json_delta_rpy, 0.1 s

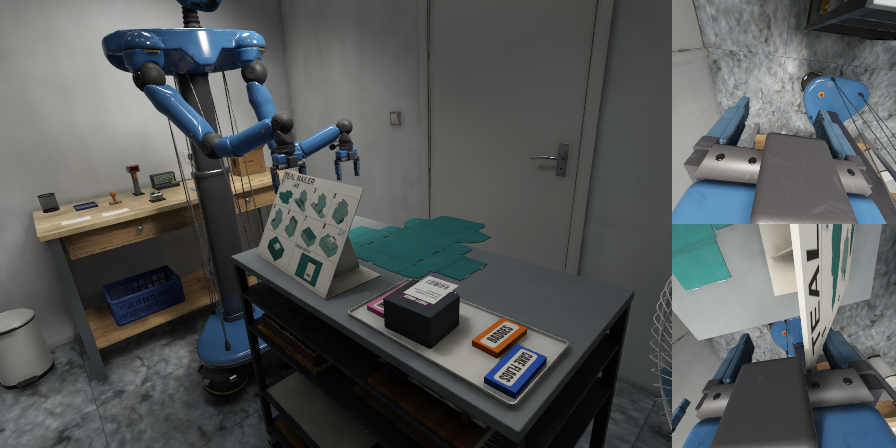R 570 66 197, 0 0 -100, 0 -100 0, 94. L 328 499 127, 0 0 -100, 0 -100 0, 94. Base. Camera 1738 -541 500, -79 53 -33, 58 81 -9

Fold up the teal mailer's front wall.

{}
